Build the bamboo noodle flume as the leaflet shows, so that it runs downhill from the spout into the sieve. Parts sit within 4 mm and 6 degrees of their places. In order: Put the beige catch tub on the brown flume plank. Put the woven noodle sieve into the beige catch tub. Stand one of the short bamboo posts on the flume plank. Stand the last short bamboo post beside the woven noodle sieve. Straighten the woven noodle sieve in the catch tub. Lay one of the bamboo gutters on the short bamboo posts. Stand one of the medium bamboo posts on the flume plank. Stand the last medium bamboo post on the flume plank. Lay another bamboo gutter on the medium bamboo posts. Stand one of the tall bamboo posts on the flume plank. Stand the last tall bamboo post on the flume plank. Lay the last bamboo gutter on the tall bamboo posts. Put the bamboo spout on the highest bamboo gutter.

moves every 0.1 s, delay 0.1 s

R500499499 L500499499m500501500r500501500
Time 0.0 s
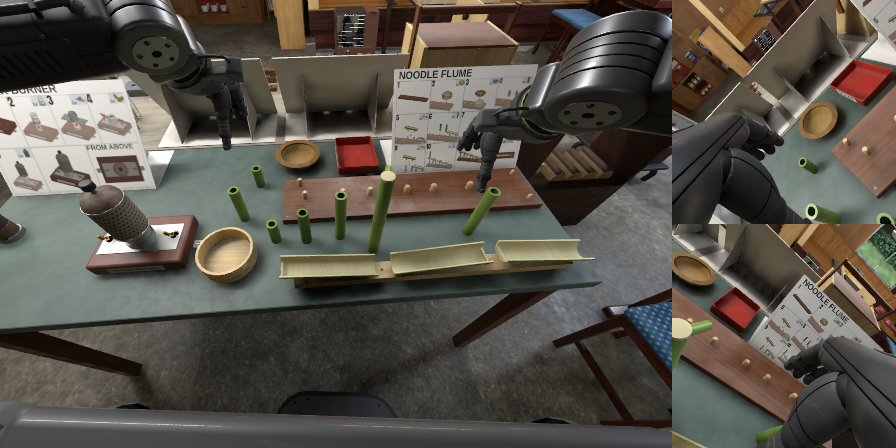C553 R555570332500600500503500600081t513490603i518589604m503590605r489590602l476588586e617521265 L456566352500600499498500400080t513510603i518411604m503410605r489410602l476412586e394521282

L496505498500501500500t500494501i500506501m500506500r500506500l500504502
L489514496500502500500t500489501i500511501m500512500r500512500l500509504
L480526493500504500500t500488501i500512501m500512500r500512500
L472536489500506500500t500488500i500511500m500512500r500512500l500505502
L467545486500508500500t500498500i500501500m500501500r500505500l501505502
L465552482500510500500t500486500i500507500m500504500r500505500l501507502
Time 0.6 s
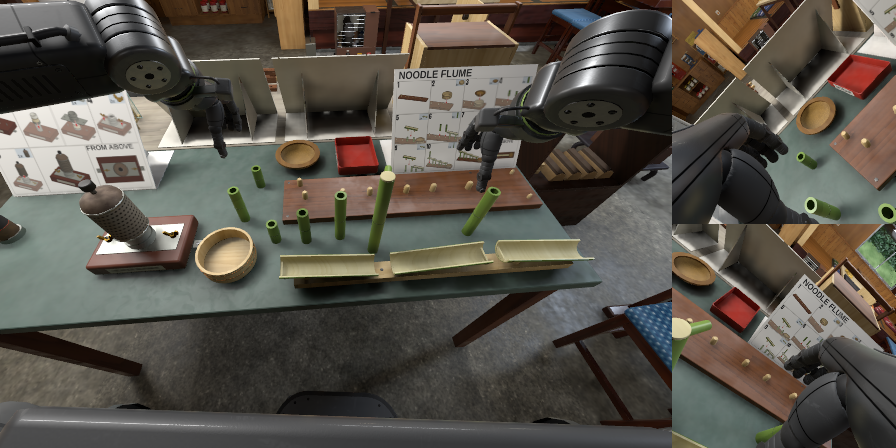C553 R555570332500600500503500600081t513490603i518589604m503590605r489590602l476588586e617521265 L450574350500600499493499400057t513496605i518426606m503426605r490426602l476421590e387528277

L466557478500511500500t500497500i500502500m500503500r500502500e472534470
L468559475500512500500t500496500i500503500m500505500r500503500l500504501e475534469
L472560471500512500500t500493499i500504500r500502500
L475560469500513500500t501476495i500513499m500506499
L479560465500512500500t500496500i500502500m500502500
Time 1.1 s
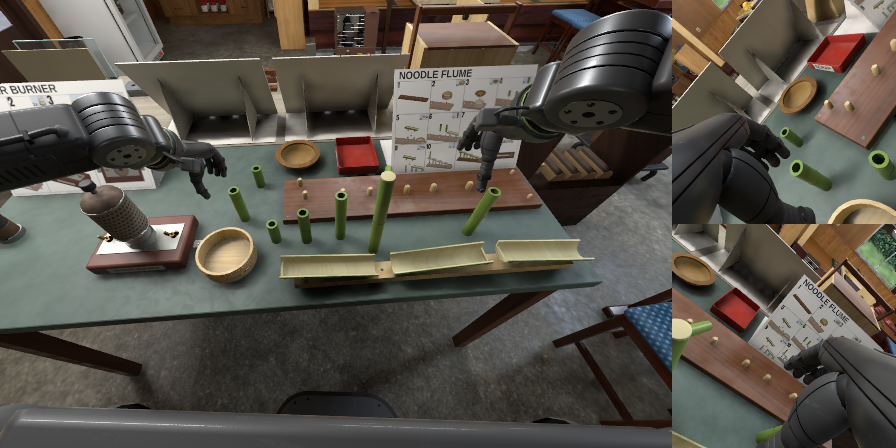C553 R555571332500600500503500600081t513490603i518589604m503590605r489590602l476588586e617521265 L437597341500600500478500402044t513487604i518431606m503429605r490429602l477428592e378542265

L483559463500512500500t500509501i500497500e485531467
L487557461500512500500m500498500e489527469
L491556459500511500500e493523471
L494550461500509500500m500499500e495517476
L497543465500508500500e497513482
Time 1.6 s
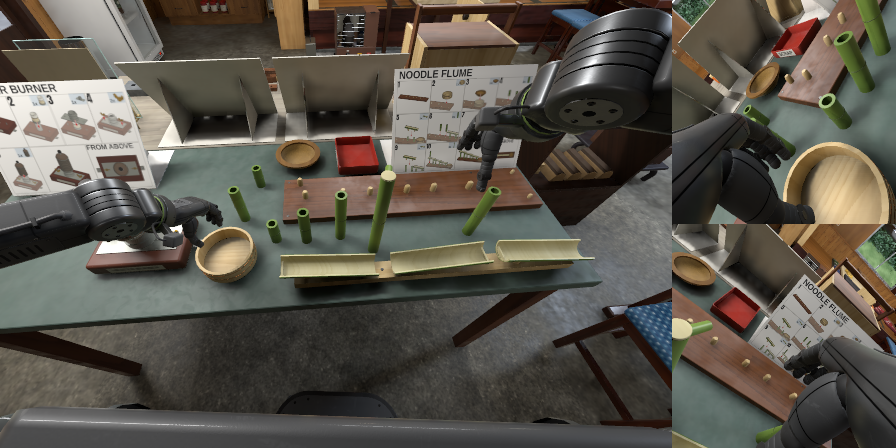C553 R555570332500600500503500600081t513490603i518589604m503590605r489590602l476588586e617521265 L431620327500600500462500407047t513490605i518431606m503430605r490430602l477428592e373552253

L499531473
L500519483
L500508492
hold
hold
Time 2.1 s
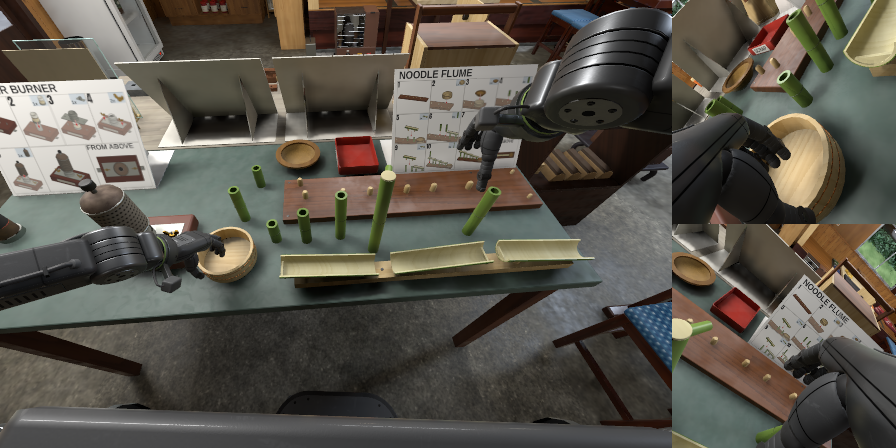C553 R555570333500600500503500600081t513490603i518589604m503590605r489590602l476588586e617521265 L431630319500600500457500410048t513491605i518431606m503430605r490430602l477428592e373554250

hold
hold
hold
L501499499
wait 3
L500506497t500497500i500503500m500503500r500503500l500503500
L500514496t500496500i500504500m500505500r500505500l500504500
L500523496i500505500m500505500r500505500l500504500
L500528497t500496500i500505500m500505500r500505500l500504500
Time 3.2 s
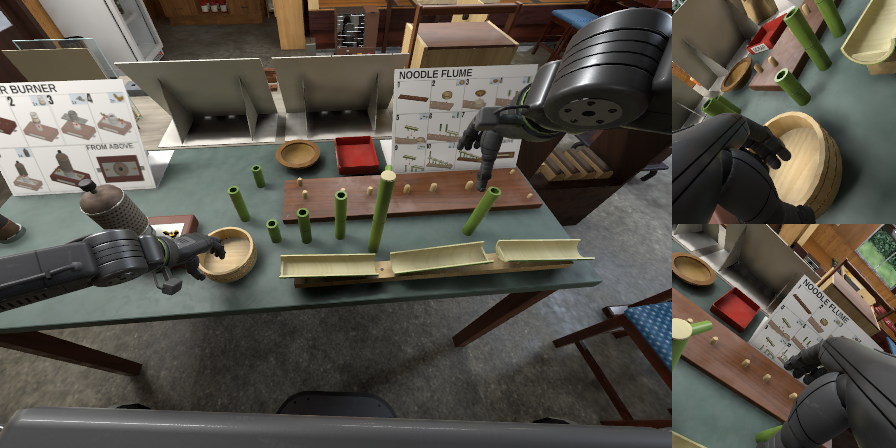C553 R555570332500600500503500600081t513490603i518589604m503590605r489590602l476588586e617521265 L431633319500600500457500410042t513488605i518433606m503434605r490433602l477432592e373555251

L500527498t500496500i500506500m500505500r500505500l500504500
L500523499t500496500i500506500m500505500r500505500l500504500
L500515499t500495500i500506500m500505500r500505500l500504500
Lt500495500i500506500m500505500r500505500l500504500
Lt500495500i500506500m500505500r500505500l500504500
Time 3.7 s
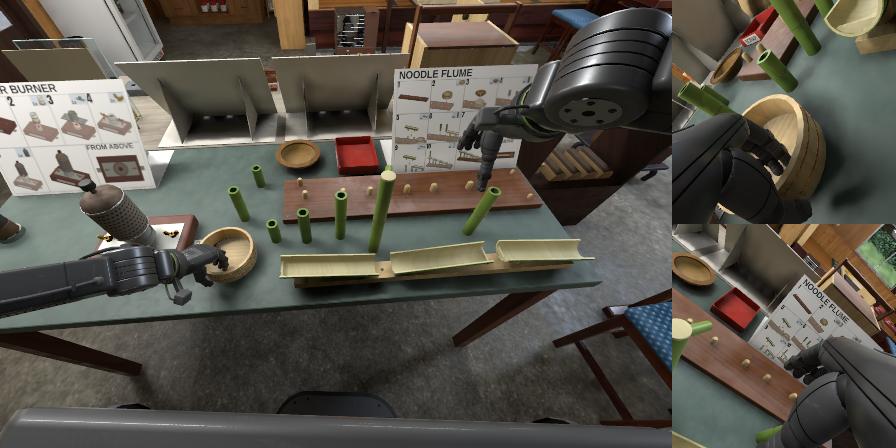C553 R555570332500600500503500600081t513490603i518589604m503590605r489590602l476588586e617521265 L430642318500600500457500410028t513483605i518442606m503441605r490441602l477438592e374557255

Lt500494500i500506500m500505500r500505500l500504500
Lt500494500i500506500m500505500r500505500l500505500
Lt500494500i500506500m500505500r500505500l500505500
Lt499494500i500507500m500505500r500505500l500506500
Lt499494500i500507500m500505500r500505500l500506500
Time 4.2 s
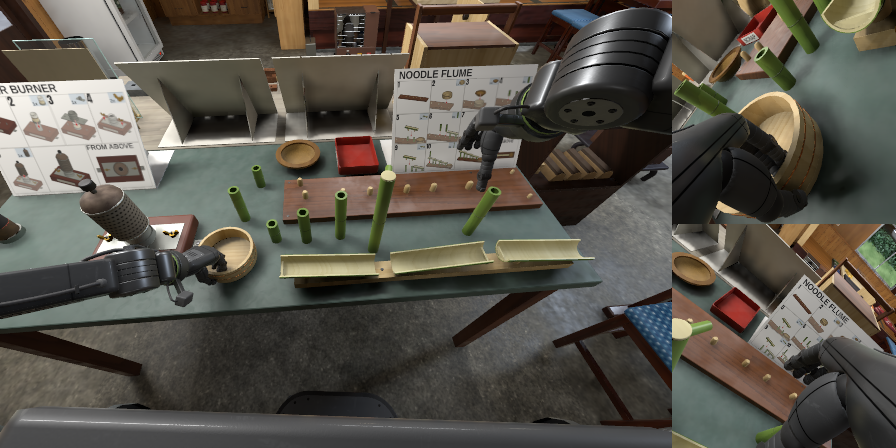C553 R555570332500600500503500600081t513490603i518589604m503590605r489590602l476588586e617521265 L430642318500600500457500410012t513474605i518451606m503449605r490448602l477445592e374557255

Lt500497499i500506499m500505500r500505500l500506500
Lt500500499m500505500r500505500l500506500
Li500503499m500505500r500505500l500506500
Lt501489497i499506498m500501499r500507500l500508500
Lt503471488i499514494m500505496
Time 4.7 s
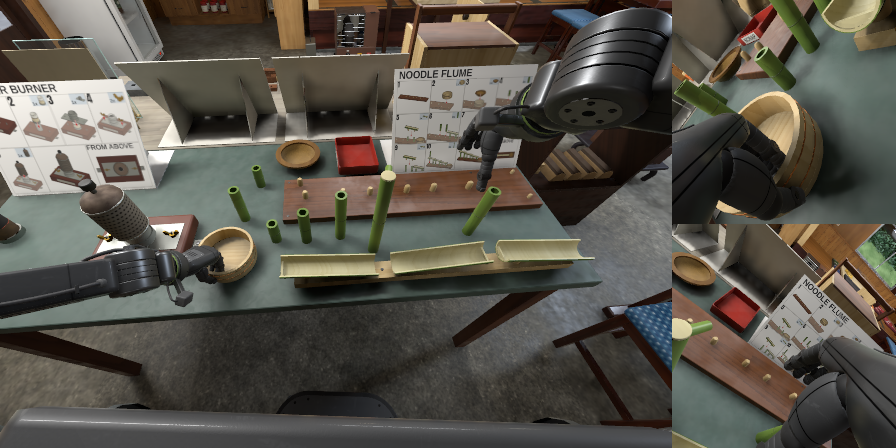C553 R555570332500600500503500600081t513490603i518589604m503590605r489590602l476588586e617521265 L430642318500600500457500410005t513474605i518456606m503456605r490456603l476454592e374557255

Lt506459476i498523488m501508494
Lt506459473i496526485m501509495r501507496l502504498
Li494527485m500506497r502508496
Li496529483l500503499
Lt503461474m499507496l499501500
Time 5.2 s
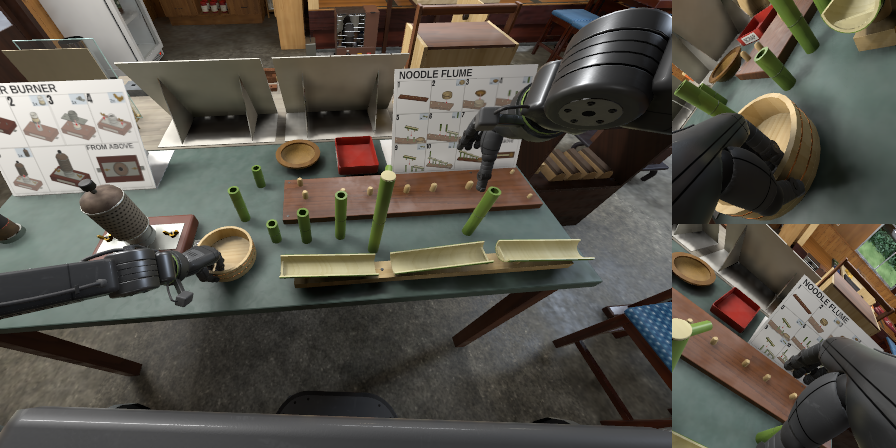C553 R555570332500600500503500600081t513490603i518589604m503590605r489590602l476588586e617521265 L430642318500600500457500410000t516468604i518455606m504460602r490461602l478460591e374557255

L500498499m501506497r501505497
L500488499
L501476499
L502462500
L505451502501499500500
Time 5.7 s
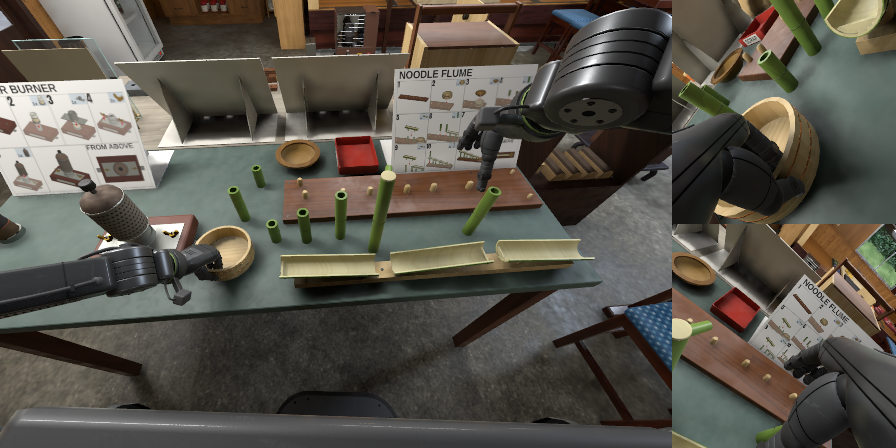C553 R555570332500600500503500600081t513490603i518589604m503590605r489590602l476588586e617521265 L430637318500600500458500409000t516467604i518455606m504460603r490461602l477460592e373555252

L511442507501498499500
L517439511501498499500t501462474i497530482m500506496r500504498l499501500
L526442518501497499500
L534448525502497500500
L542457531502497500500
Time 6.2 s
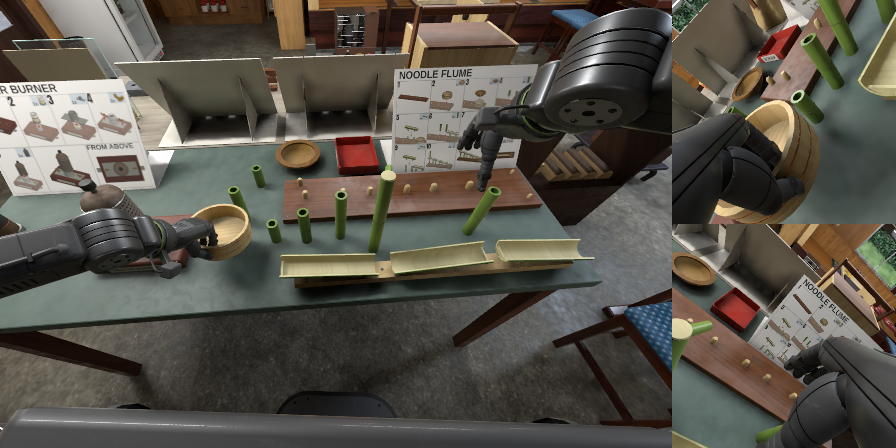C553 R555570333500600500503500600081t513490603i518589604m503590605r489590602l476588586e617521265 L436617323501600501460501408000t516468604i518455606m506460603r490462602l477460592e373552254

L548466536502497499500
L552475539502497499500
L555482540502496499500
L556489540503496499500
L557493541503496499500t500462474m498507495r501505498
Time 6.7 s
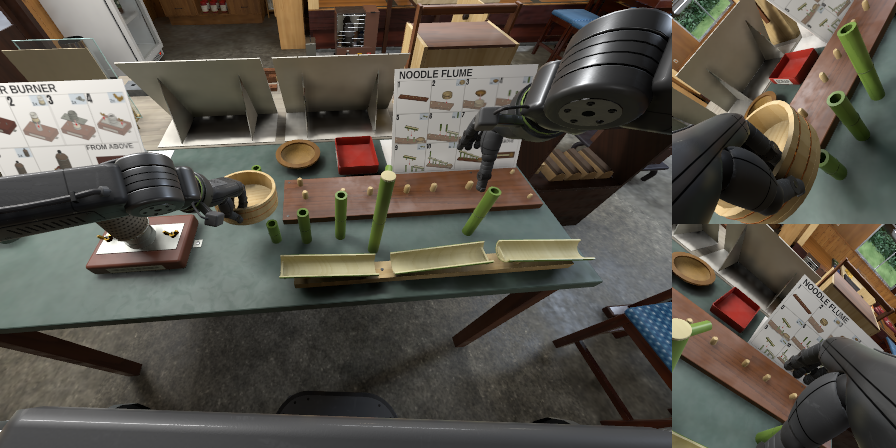C553 R555570332500600500503500600081t513490603i518589604m503590605r489590602l476588586e617521265 L455605338501600502464503407000t516468604i518455606m506460603r489462602l477460592e384547278

L557496541503496499500
L557498542503497499500
L556501542503497499500
L556504542503497499500t499462474m498508495
L553511539503497499500e557510537
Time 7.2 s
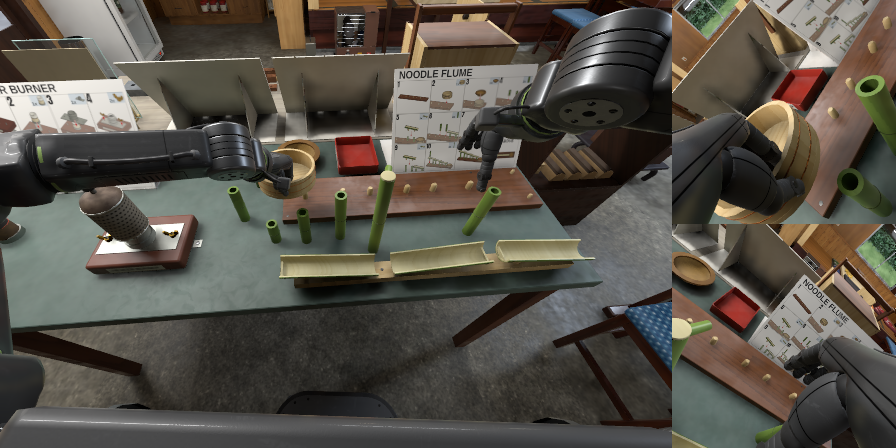C553 R555570332500600500503500600081t513490603i518589604m503590605r489590602l476588586e617521265 L477604354501600505469505405000t516468604i518455606m506460602r489462602l477460592e404547298

L548519536503497499500e554513531
L537527527
L525531519502498500500
L513524510t499462475i497530482r502505497
hold
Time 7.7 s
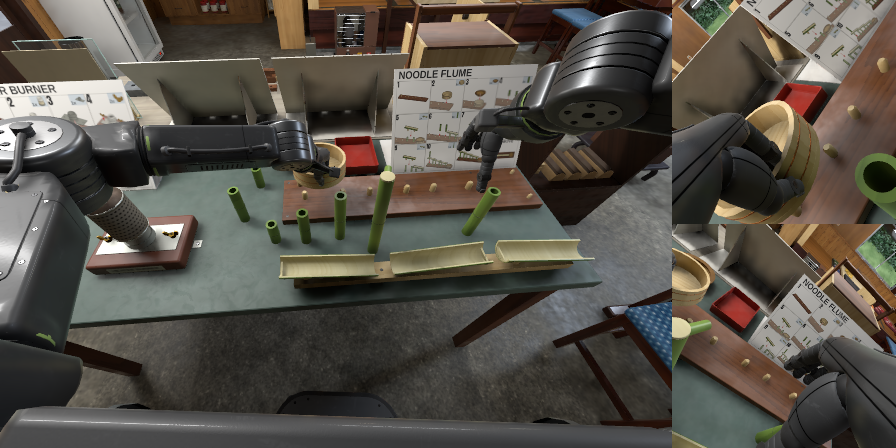C553 R555570332500600500503500600081t513490603i518589604m503590605r489590602l476588586e616521264 L493614367501600506472506404000t515468604i518455606m505460602r489462602l477460592e420553307

L500506501
hold
L499501499501500499500
Lt498462475
L499499499
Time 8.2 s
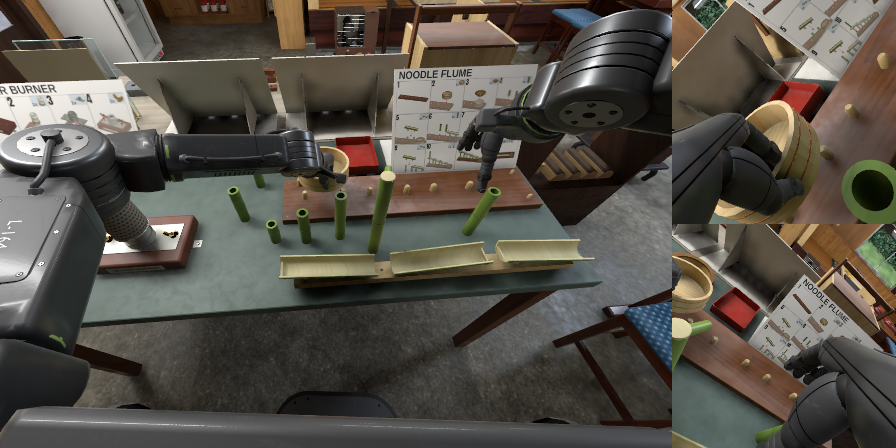C553 R555570332500600500503500600081t513490603i518589604m503590605r489590602l476588586e617521264 L494616367502600507473507404000t515468604i518455606m505460602r489462602l477460592e421555307

L499498499501500500500
R499494498e499495501 L499494499e501494501
R499486498e499487501 L499485499e501486501
R499476499e499479501 L499476499e501478500
R499469499e499474501 L499468499t497462475r502506497e501473500
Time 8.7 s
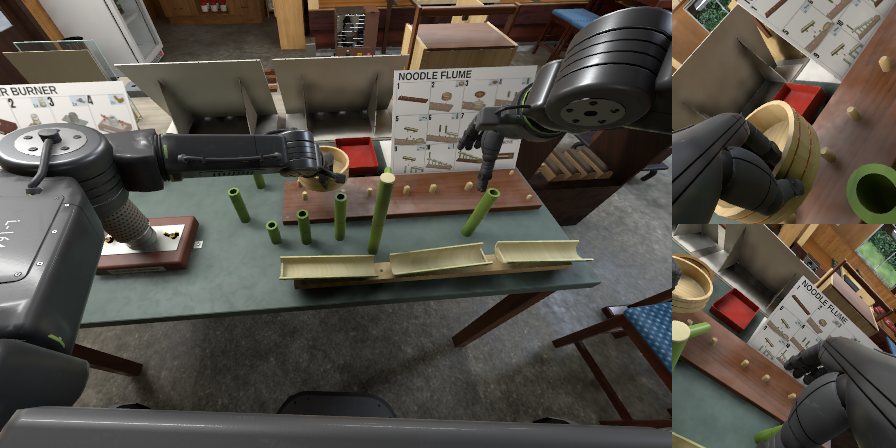C553 R555570332500600500503500600081t513490603i518589604m503590605r489590602l476588586e616521264 L493615367502600508473508404000t515468604i518455606m505460602r489462602l477460592e421554307

R499469499e499472501 L499469499e501472500
R499470498e499472501 L499470499e501472500
R499475499e500473502 L499475499e502474501
R499483499e500479502 L500482499e502480501
hold
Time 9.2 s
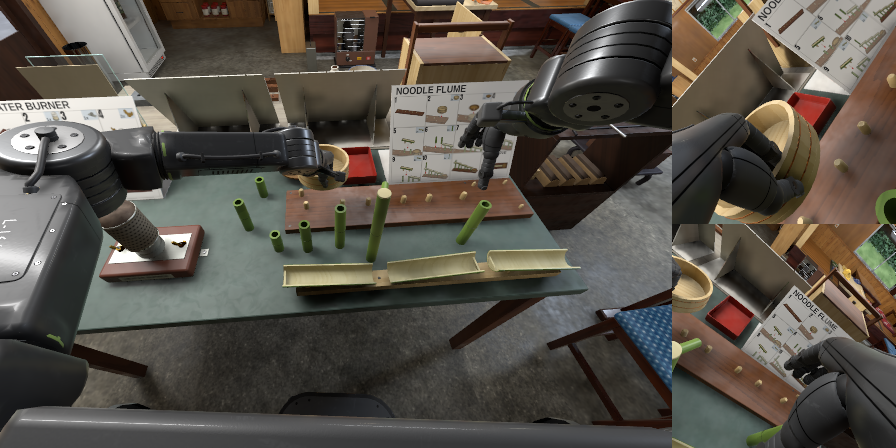C553 R555570332500600500503500600081t513490603i518589604m503590605r489590602l476588586e616521264 L493615368502600508473508404000t515468604i518455606m505460602r489462602l477460592e421554307

hold
hold
hold
hold
B502496497
B507487490
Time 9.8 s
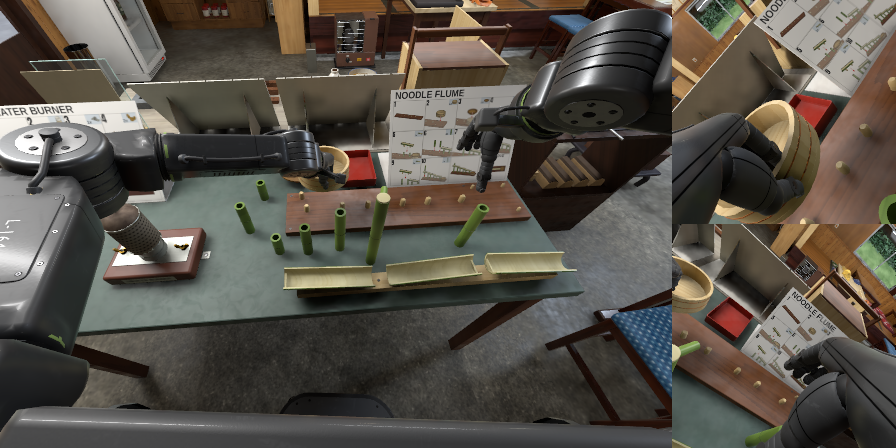C553 R555570332500600500503500600081t513490603i518589604m503590605r489590602l476588586e617521264 L494616368502600508473508404000t515468604i518455606m505460602r489462602l477460592e422554308

B512476483
R506501501 B517466475
B521457469
B524449463
B526444460
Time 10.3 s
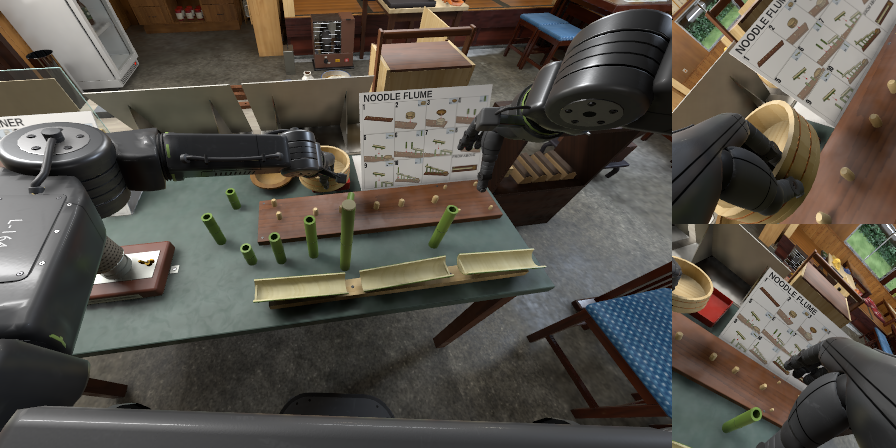C553 R555570332500600500503500600081t513490603i518589604m503590605r489590602l476588586e621521264 L494616368502600508473508404000t515468604i518455606m505460602r489462602l477460592e426554310

B527441458
B527441457
B526443458
B525446461
B523452465
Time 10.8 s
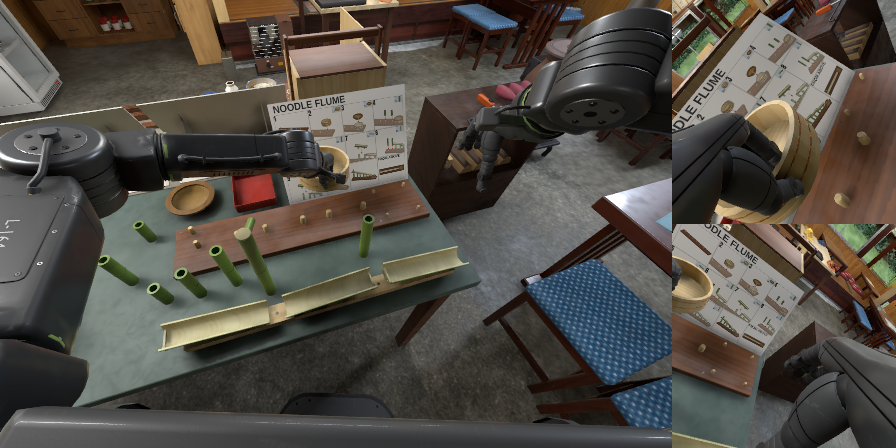C553 R555570332500600500503500600081t513490603i518589604m503590605r489590602l476588586e620521263 L493616367502600508473508404000t515468604i518455606m505460602r489462602l477460592e424554309

B520460470
B515469477
B510479485
Lm499509494r502507496 B505490493
hold
